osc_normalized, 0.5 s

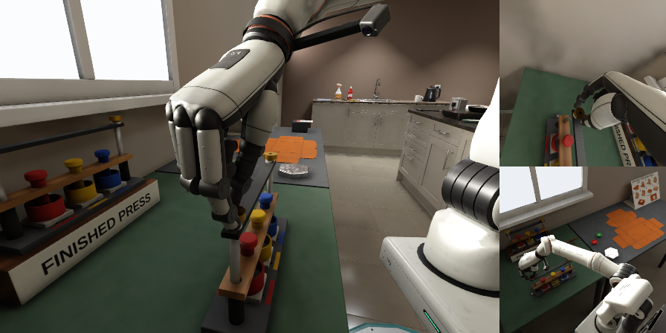R 541 191 196, 1 0 -100, 67 75 0, 0, tips 4 55 176, 38 83 177, 9 63 98, -14 59 88, -31 57 79. Base. Camera 509 453 337, 4 -94 -33, -100 -4 0

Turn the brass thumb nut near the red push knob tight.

[0.000, 0.000, 0.000, 0.000, 0.000, 0.000, 1.00, 0.052, -0.027, -0.007, -0.040, 0.030, -0.002, 0.000, 0.000, 0.000, 0.000, 0.000, 0.000, 0.000, 0.000, 0.000, 0.000, 0.000, 0.000]
